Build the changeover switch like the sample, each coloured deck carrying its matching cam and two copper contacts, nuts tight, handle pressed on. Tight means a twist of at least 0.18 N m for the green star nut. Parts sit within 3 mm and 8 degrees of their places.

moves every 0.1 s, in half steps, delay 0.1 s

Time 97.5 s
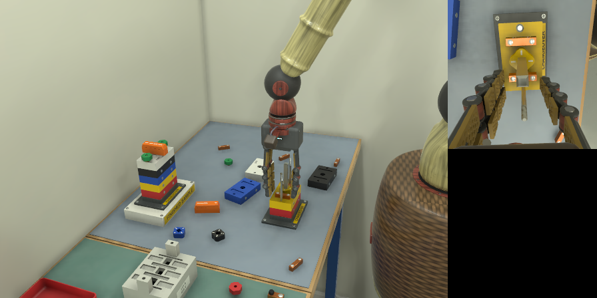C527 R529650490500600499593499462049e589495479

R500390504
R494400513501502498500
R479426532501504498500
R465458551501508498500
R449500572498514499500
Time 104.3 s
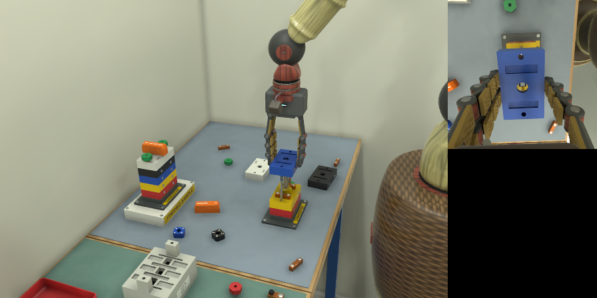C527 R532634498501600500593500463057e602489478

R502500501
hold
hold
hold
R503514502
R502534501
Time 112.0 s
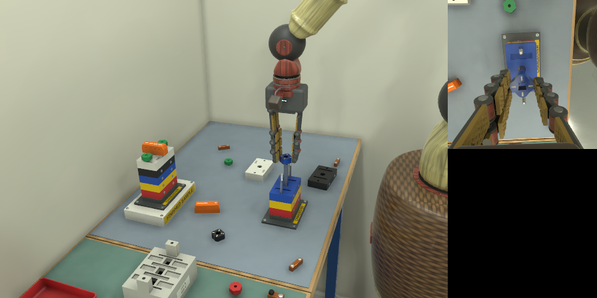C527 R532631498500600500592500461031e605488477

R502496501
hold
hold
hold
hold
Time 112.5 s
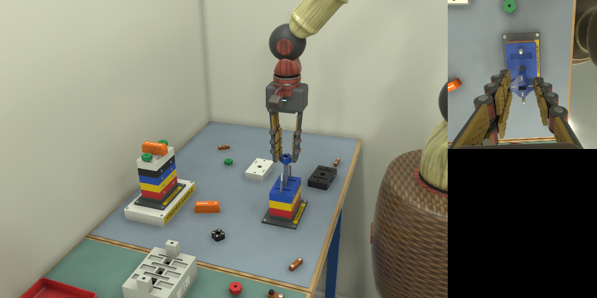C527 R532631498500600500592500461031e605488477

R503500502
R503504502
R503508502
R502508501
R502508501
R503506499
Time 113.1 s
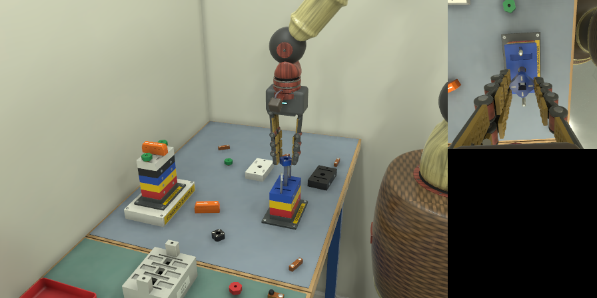C527 R532633498500600500592500461031e604489478

hold
hold
hold
R503496502
hold
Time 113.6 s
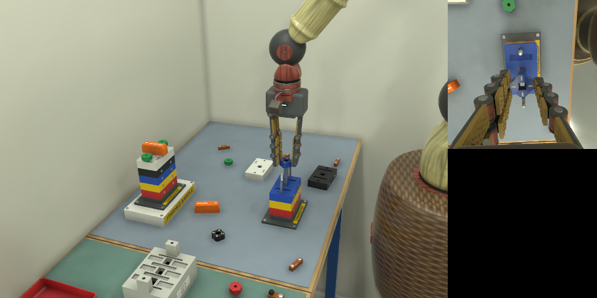C527 R532634498500600500592500461031e603489478

R502508501
R502528501
R502548501
R502560501
R502556501
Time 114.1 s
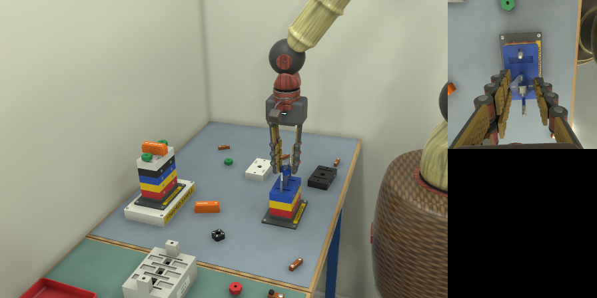C527 R532641498501600500592499461031e599491479

R503542502
R503522502502498501511
hold
R503498499500500500500
hold
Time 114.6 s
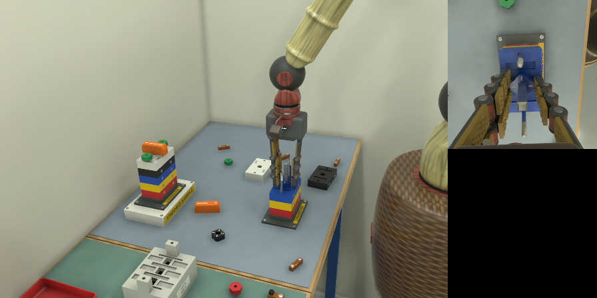C527 R533648498500600501592500462031e592494481

hold
R503498502
hold
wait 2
R502476501
R503450499500500500510
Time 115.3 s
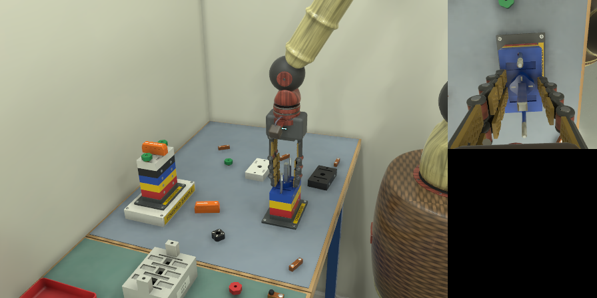C527 R533648498501600500592500461042e593494481

R502422497
R504408491500498500500
R500410467500490500500
R499424440498480499500
R499452406498462499500
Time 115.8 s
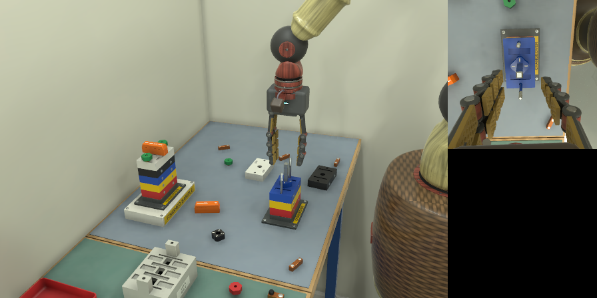C527 R533630493500600501594501465052e605488477

R495474385498444499500
R496504374498428499500
R496528374498420499500
R498556382497416501500
R497574394497418501500
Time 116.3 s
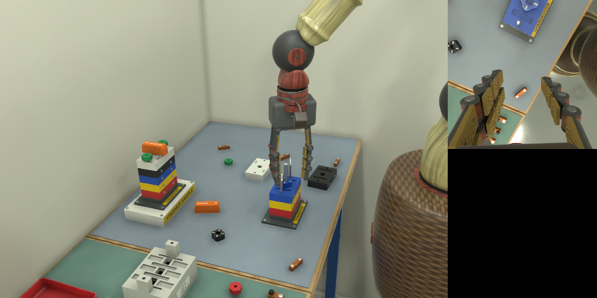C527 R531631462500600502597500526052e606488469

R501596413496424500500
R501606432496432500500
R502606456496448500500
R502592475496466502500
R504568491
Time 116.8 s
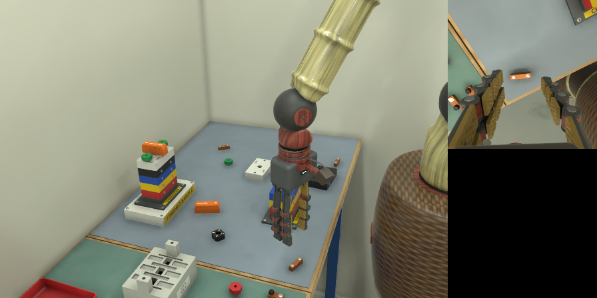C527 R531655446501600501572499570052e586498461

R504546498499494502500
R503522499
hold
hold
hold
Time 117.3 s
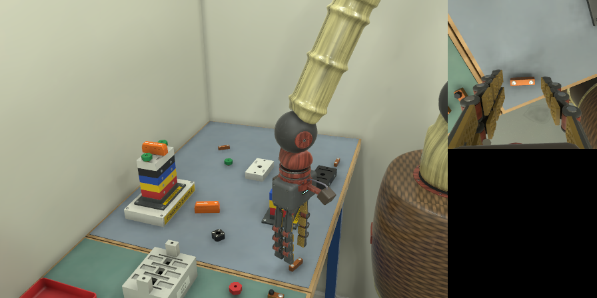C527 R531661446500600500570500572052e581501459

R503512502
R504524500
R504530500
R501524498499500502483
R502518501
R504514500
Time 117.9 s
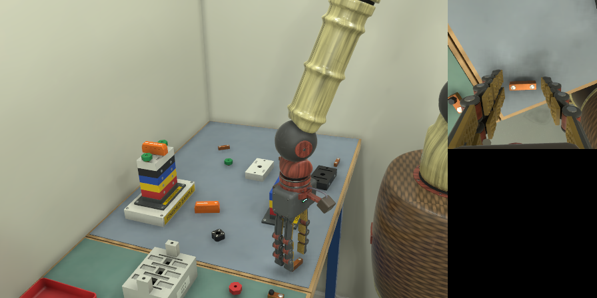C527 R531668445500600500570500572052e577505458

R503506502
hold
hold
hold
hold
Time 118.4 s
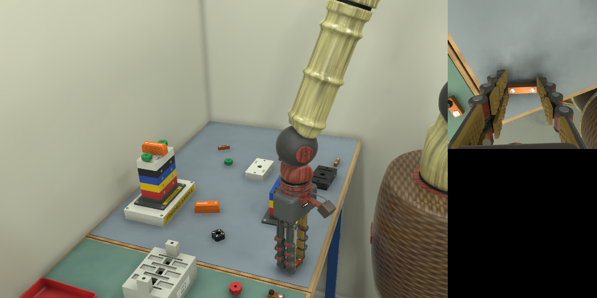C527 R531669446500600500570500572039e576506458

hold
R502496501500500500494
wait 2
R503476502500504500490
R503450507500508500500
R504418527499520502500
R506402549500532500500
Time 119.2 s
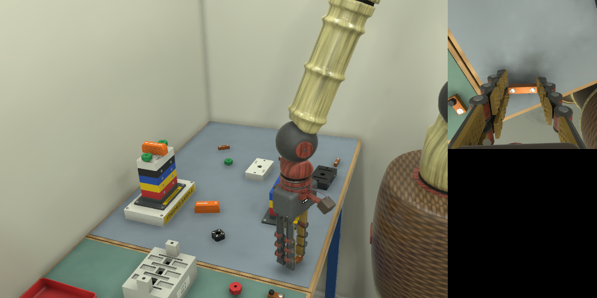C527 R531663446500600500572500569039e583500460

R508394572500548500500
R509396589501560498500
R510406602501570498500
R509412608502574497500
R512422615502576497500
